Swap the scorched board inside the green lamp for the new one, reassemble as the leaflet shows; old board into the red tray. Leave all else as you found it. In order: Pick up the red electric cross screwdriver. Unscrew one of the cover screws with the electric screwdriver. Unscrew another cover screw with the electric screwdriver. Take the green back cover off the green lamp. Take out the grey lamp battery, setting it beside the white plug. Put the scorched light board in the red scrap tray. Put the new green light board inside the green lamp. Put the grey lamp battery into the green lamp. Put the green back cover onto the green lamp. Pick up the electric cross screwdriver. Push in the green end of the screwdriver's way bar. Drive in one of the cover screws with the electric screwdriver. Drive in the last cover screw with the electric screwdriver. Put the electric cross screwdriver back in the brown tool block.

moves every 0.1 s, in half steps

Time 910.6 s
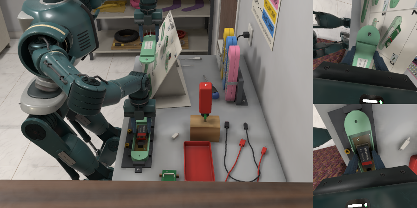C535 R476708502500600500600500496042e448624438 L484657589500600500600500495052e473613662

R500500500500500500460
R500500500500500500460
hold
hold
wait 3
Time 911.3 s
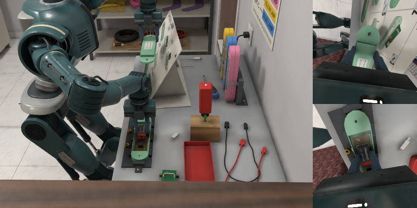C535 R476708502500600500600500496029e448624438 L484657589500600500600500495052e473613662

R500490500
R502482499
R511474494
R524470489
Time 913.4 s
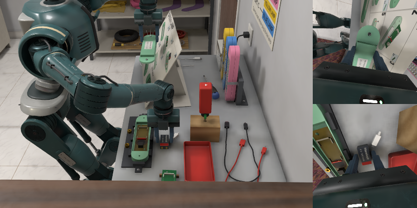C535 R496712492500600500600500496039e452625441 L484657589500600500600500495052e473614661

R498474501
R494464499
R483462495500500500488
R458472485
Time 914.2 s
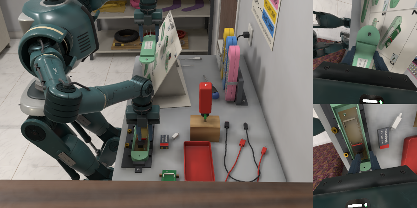C535 R480704486501600500600499496027e435624431 L484657589500600500600500495052e473614661

R466526489
R485528494
R496524498
R500516500
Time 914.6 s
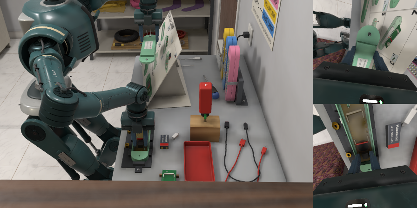C535 R475709485500600500600500496027e432626430 L484657589500600500600500495052e473614661

Re505494503
hold
R500498500500500500473
hold
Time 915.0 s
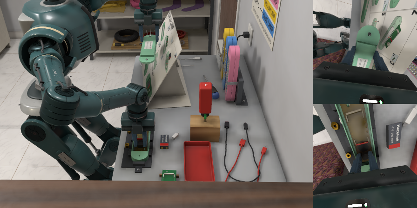C535 R475710485500600500600500496018e432625430 L484657589500600500600500495052e473614661

hold
hold
hold
hold
R500492500e505486503
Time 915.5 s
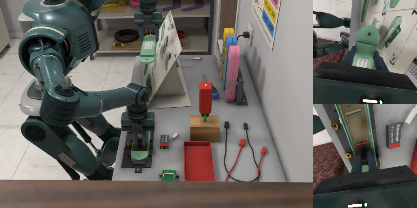C535 R475710485500600500600500496017e432625430 L484657589500600500600500495052e473614661

R501486502e504484502
R501480502e497492500
R500480497
R509476485
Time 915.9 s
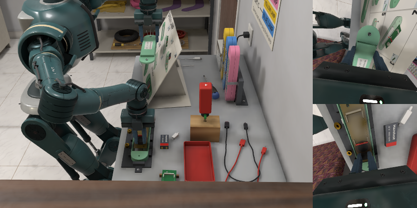C535 R475705484500600500600500496017e432623430 L484657589500600500600500495052e473613662

R519476472
R539484449
R555494431
R565500421
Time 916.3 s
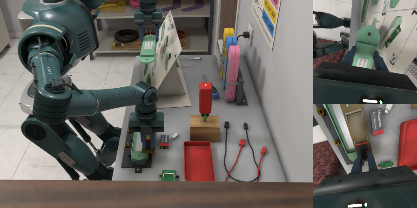C535 R485703472500600501600500496017e429622429 L484657589500600500600500495052e473613662

R569500420
R578500428
R588500441e553490522
R596500454
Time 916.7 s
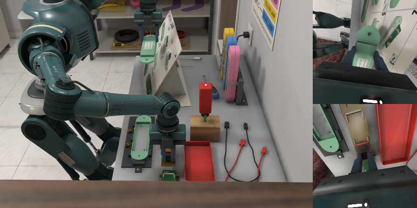C535 R502703458500600501600500496017e435621431 L484657589500600500600500495052e473613662

R601498463
R599502470
R591508474
R563526483
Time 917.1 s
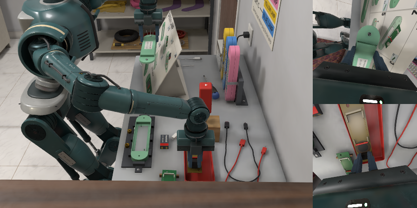C535 R522704451500600500600500496017e450623440 L484657589500600500600500495052e473613662

R532544492
R510546497
R502532499
R500516500
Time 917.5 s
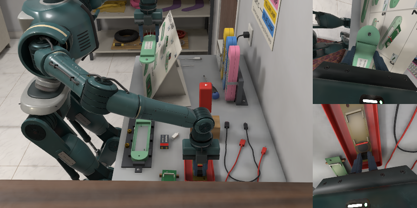C535 R524712450500600500600500496017e455627444 L484657589500600500600500495052e473613662

hold
hold
hold
R500500500500500500511
hold
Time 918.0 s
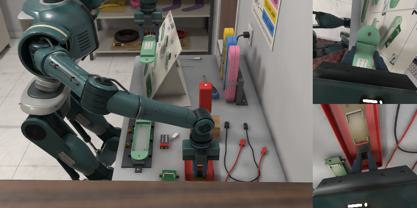C535 R524713450500600500600500496022e455628444 L484657589500600500600500495052e473613662

hold
hold
R498494501
R498482501
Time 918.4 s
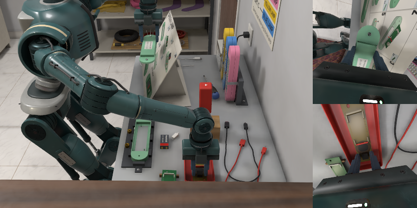C535 R524712451500600500600500496028e455628444 L484657589500600500600500495052e473613662

R499470498
R499460498
R490456490
R472458474500502500500
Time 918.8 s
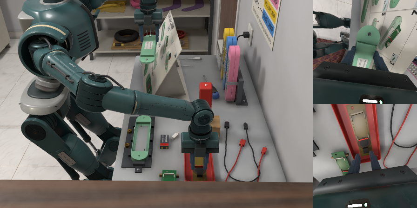C535 R523703449501600500600499496028e453624442 L484657589500600500600500495052e473613662

R454468455
R441484442501504502500e443484463
R435496437e436490464
R435498437500502500500
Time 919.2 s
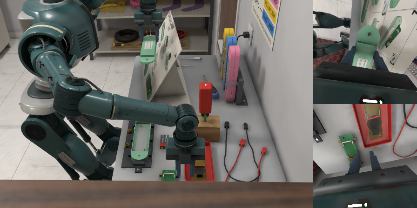C535 R510700437500600500600500493028e440621434 L484657589500600500600500495052e473613662

R439498439500502500500
R448498447
R458498459498502501500
R469500471
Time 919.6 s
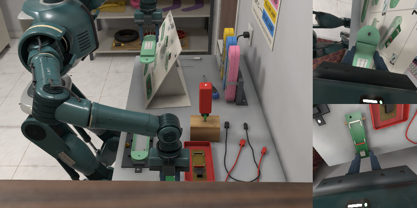C535 R499699427500600500600500492028e428622429 L484657589500600500600500495052e473613662

R482500481500502500500
hold
R499500498
hold
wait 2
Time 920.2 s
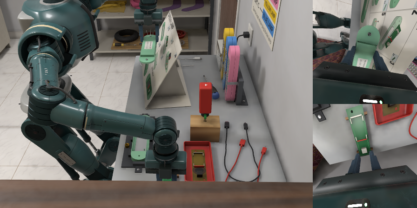C535 R498699425500600500600500491028e425623428 L484657589500600500600500495052e473613662

R499516498
R497532500
R497540500
R499540498500502500500
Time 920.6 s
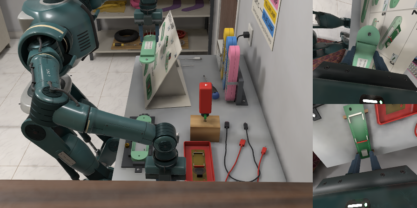C535 R497706425500600500600500491028e427624428 L484657589500600500600500495052e473613662

R499534498
R500526500
R500514500
hold
